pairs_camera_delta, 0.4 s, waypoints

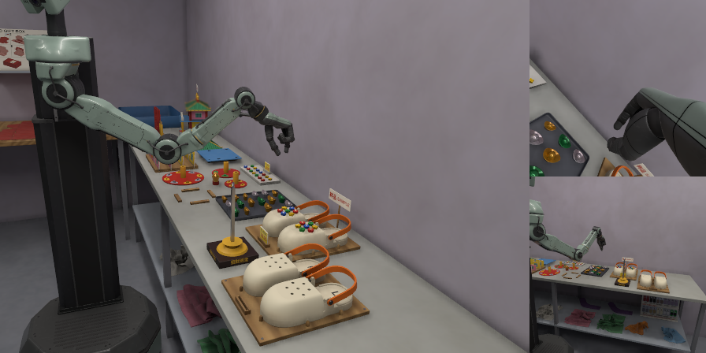R 68 -105 1609, 20 95 22, 85 -28 44, 8, tips 20 37 149, 21 75 150, 8 53 90, -13 48 80. Base. Camera 667, 4 -94 -33

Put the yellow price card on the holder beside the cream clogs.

position x=-4 y=+92 z=+32 grip=+1 thumb thumb_x=+0 thumb_y=-1 thumb_z=+1 index index_x=+0 index_y=+0 index_z=+0 middle middle_x=+0 middle_y=+0 middle_z=+0 ring ring_x=+0 ring_y=+0 ring_z=+1 | base forward=+0 left=+0 turn_left=+0.0
